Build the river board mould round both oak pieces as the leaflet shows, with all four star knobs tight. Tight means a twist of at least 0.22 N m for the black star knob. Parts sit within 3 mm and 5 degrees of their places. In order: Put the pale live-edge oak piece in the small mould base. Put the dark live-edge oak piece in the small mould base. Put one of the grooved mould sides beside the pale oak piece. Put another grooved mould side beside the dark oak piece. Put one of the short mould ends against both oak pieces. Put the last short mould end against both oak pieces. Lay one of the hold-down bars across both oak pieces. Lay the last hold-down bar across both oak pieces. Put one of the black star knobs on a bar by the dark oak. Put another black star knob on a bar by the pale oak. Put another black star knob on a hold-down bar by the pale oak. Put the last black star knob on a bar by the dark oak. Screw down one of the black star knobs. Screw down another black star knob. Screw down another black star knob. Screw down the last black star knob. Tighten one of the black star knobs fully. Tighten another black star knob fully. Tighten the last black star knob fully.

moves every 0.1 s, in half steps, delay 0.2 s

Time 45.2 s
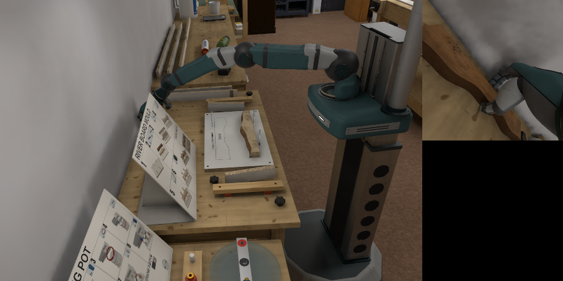C533 R418685582501597523400501499050t515515624i524579625m506580626e525601550

hold
Rt500505500i500495500m500494500
hold
Ri500495500m500494500
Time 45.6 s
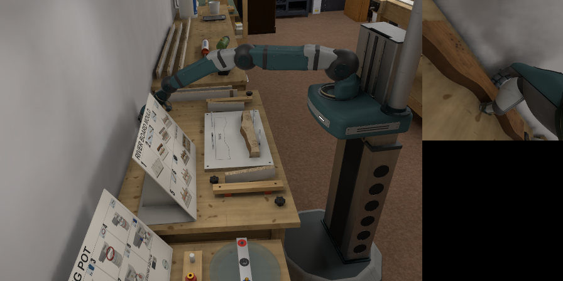C533 R418686582500597523400500499049t515515624i524579625m506579626e525602550

Rt500504500i500495500m500494500
Rt500499500i500495500m500494500
Ri500495500m500494500
Ri500494500m500499500
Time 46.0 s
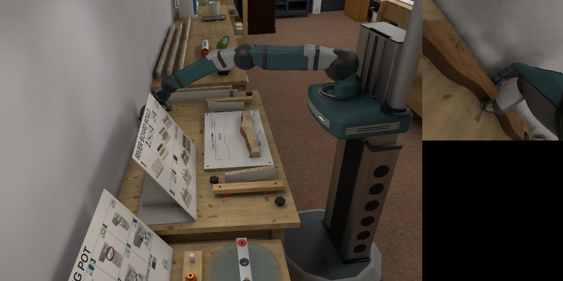C533 R418686582500597523400500499038t515519625i524573626m506571626e525602550

Ri500494500m500500499
Ri500494500
Rt501510499i499495499m500493498
Rt501521496i499492497m500489497
